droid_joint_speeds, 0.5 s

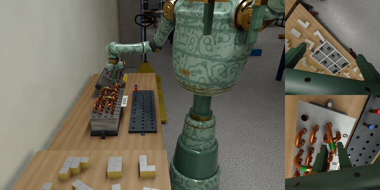R joints -11 39 18 96 79 -116 -58, 286 -517 192, 0 0 -100, -100 5 0, 21. L joints -21 131 26 88 163 -109 51, 414 413 637, 0 0 -100, -1 100 0, 110. Torso joints 572. Base. Camera 848 739 727, -47 -77 -43, -85 53 -2

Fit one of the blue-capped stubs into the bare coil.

[-0.51, -0.28, 0.25, 0.45, -0.15, 0.08, 0.41, 0.73, -0.01, 0.01, 0.00, -0.01, 0.01, 0.00, 0.00, 0.00, -0.001, 0.000, 0.000, 0.000]
